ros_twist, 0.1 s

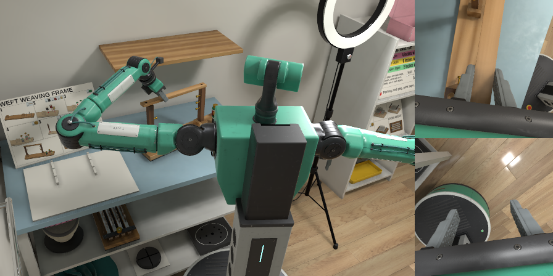R 336 -372 6, 0 0 -100, -16 -99 0, 76. L 447 350 309, 31 -44 -84, -82 -58 0, 27. Base. Camera -1032 308 1151, 81 -9 -58, -7 -100 5

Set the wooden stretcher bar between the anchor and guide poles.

right_twist: {linear: {x: 0.000, y: 0.000, z: 0.000}, angular: {x: 0.00, y: 0.00, z: 0.00}}
right_gripper: {position: 0.076}
left_twist: {linear: {x: 0.014, y: -0.025, z: 0.011}, angular: {x: 0.00, y: -0.05, z: 0.04}}
left_gripper: {position: 0.000}
cmd_vel: {linear: {x: 0.000, y: 0.000}, angular: {z: 0.00}}
